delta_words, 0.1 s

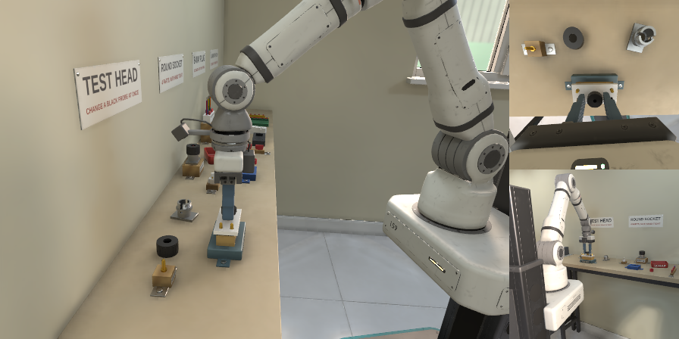R -34 299 587, 1 100 0, -3 0 100, 34. Base. Camera 378, 2 35 94, 100 -5 0

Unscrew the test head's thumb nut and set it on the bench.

R away 1 cw 2 open 8 B500500500
